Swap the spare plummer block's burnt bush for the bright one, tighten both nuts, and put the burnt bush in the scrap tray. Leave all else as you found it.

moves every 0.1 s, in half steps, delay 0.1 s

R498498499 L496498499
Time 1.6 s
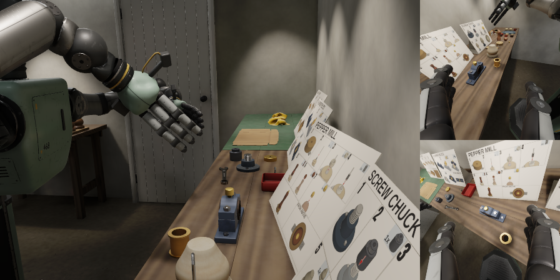C511 R481527432563564545532532411126t500425645i523574647m500574647r477574647e413507335 L473545537518531407402513486126t500576645i523426647m500426647r477426647e382534618

R498496499 L498496499
R496488499e500490500 L498488499e500486500
R496478499e500480500 L496478500e500476500
R496470499e500470500 L496470500e500466500
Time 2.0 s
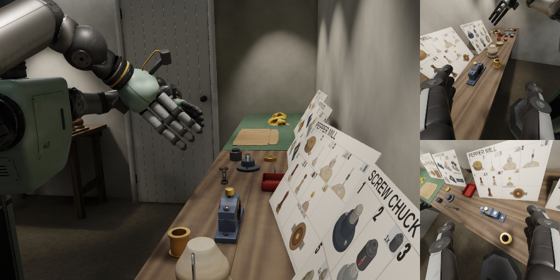C511 R481525432563563545532532411126t500425645i523574647m500574647r477574647e413505335 L473543537518531407402512486126t500576645i523426647m500426647r477426647e382531618

R498462499e502464501 L496462499e502460501
R498452499e504460501 L496452499e502456501
R498450499e504458501 L496450499e502454501
R498458499e502460501 L498456499e502456501
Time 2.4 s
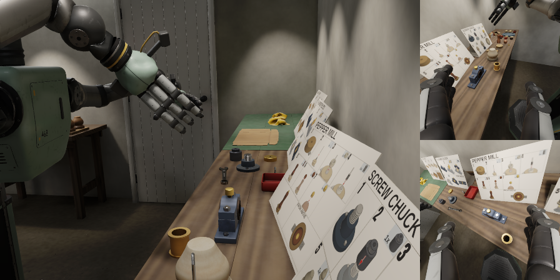C511 R481516432563563545532532411126t500425645i523574647m500574647r477574647e414499335 L473534537518531407402512486126t500576645i523426647m500426647r477426647e382525618

R496462499e502464501 L498460499e502460501
R496462499e502466501 L496462499e500462500
R498464499e502466501 L496464500e500462500
R498468499e502466501 L496468500e500462500
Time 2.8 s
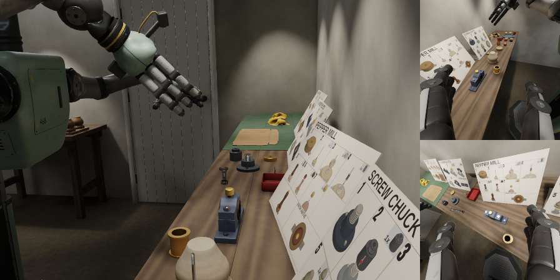C511 R481508432563564545532532411126t500425645i523574647m500574647r477574647e414490336 L473526537518531407402512486126t500576645i523426647m500426647r477426647e382517618

R498462499e500464500 L496462499e503458499
R496460499e500462500 L496460499e500458500
R496462499e502464501 L496460499e500458500
R496462499e502464501 L496462499e502460501
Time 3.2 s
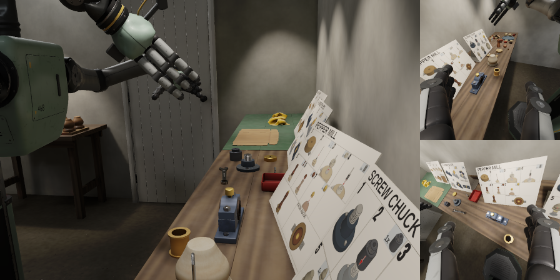C511 R481500432563564545532532411126t500425645i523574647m500574647r477574647e414482336 L473518537518531407402512486126t500576645i523426647m500426647r477426647e382509618

R498462499e502464501 L498462499e502460501
R498464499e502466501 L498464499e500462500
R498468499e502468501 L496468500e500464500
R496464499e502466501 L496464500e500462500
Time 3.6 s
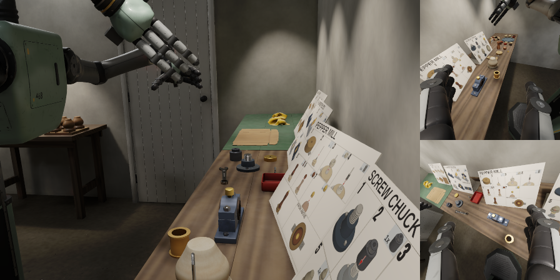C511 R481492432563564545532532411126t500425645i523574647m500574647r477574647e414475336 L473510537518531407402512486126t500576645i523426647m500426647r477426647e382501618

R496462499e500464500 L496462499e500460500
R496464499e502466501 L496464499e502460501
R499462497e502464501 L496462499e502460501
R499464497e500464500 L496462499e500458500
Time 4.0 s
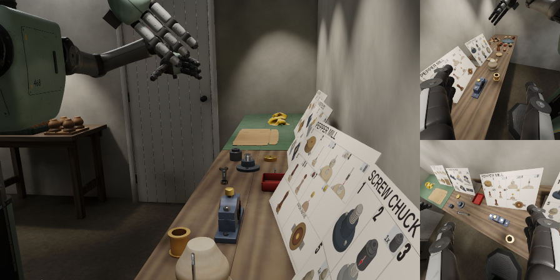C511 R481484432563564545532532411126t500425645i523574647m500574647r477574647e414465336 L473501537518531407402512486126t500576645i523426647m500426647r477426647e382491618

R498464499e500464500 L496464499e500460500
R496466499e502466501 L496466499e500462500
R496460499e502464501 L496460500e502460501
R496460499e502462501 L496460500e500458500
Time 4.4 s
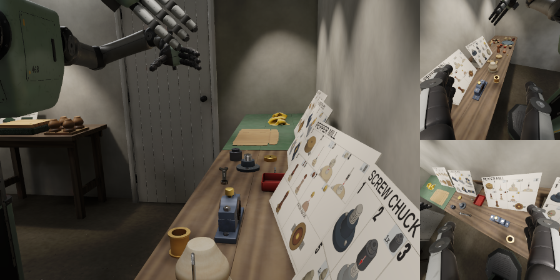C511 R481476432563564545532532411126t500425645i523574647m500574647r477574647e414457335 L473494537518531407402512486126t500576645i523426647m500426647r477426647e382484618

R496462499e502462501 L496462499e500456500
R498468499e500464500 L496468499e500458500
R498476499e499470497 L498476499e500464500
R496486499e501482498 L498484499e501478503
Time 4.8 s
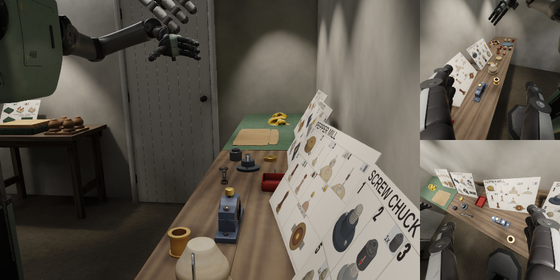C511 R481469432563564545532532411126t500425645i523574647m500574647r477574647e414451335 L473487537518531407402512486126t500576645i523426647m500426647r477426647e382477618

Le499490497
hold
R498496499
hold
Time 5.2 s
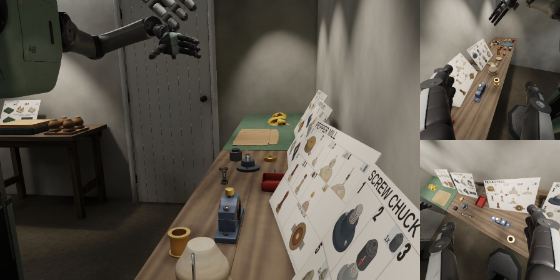C511 R481469432563564545532532411126t500425645i523574647m500574647r477574647e413449335 L473486537518531407402512486126t500576645i523426647m500426647r477426647e382475618

hold
B501502497
B506511485
B514525467
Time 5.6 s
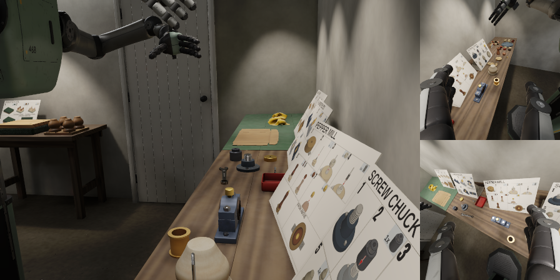C511 R481468431563563544531532410126t500425645i523574647m500574647r477574647e413449335 L474486536517531406402513486126t500576645i523426647m500426647r477426647e382475619

B521536452
B525542444
B525542445
L499500502 B521536452
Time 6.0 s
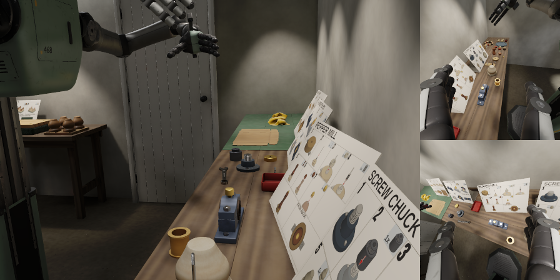C511 R483468431569564535518532407126t500425645i523574647m500574647r477574647e404448344 L492486535503531405401512501126t500576645i523426647m500426647r477426647e409474628

B514524468
B506510485
hold
hold
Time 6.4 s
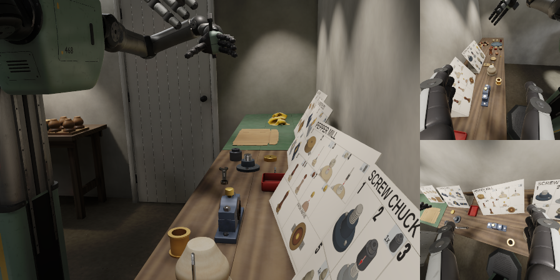C511 R486469430571564529510531406126t500425645i523574647m500574647r477574647e395449351 L502487534495531405401512509126t500576645i523426647m500426647r477426647e431475634

hold
hold
hold
hold
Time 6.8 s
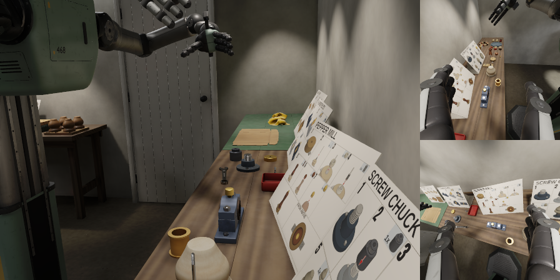C511 R484469429571564529510532406126t500425645i523574647m500574647r477574647e396448351 L501486533495531405401512509126t500576645i523426647m500426647r477426647e431474634

hold
hold
hold
hold
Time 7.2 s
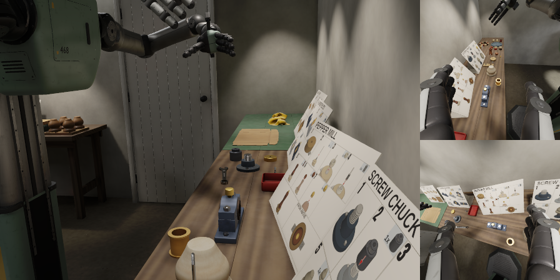C511 R484468430572564529510532406126t500425645i523574647m500574647r477574647e396448351 L501486533495531405401512509126t500576645i523426647m500426647r477426647e431475634

Li500495498r500495498
Li500487494r500487494
Li500481490r500481490
Li500485491r500485491
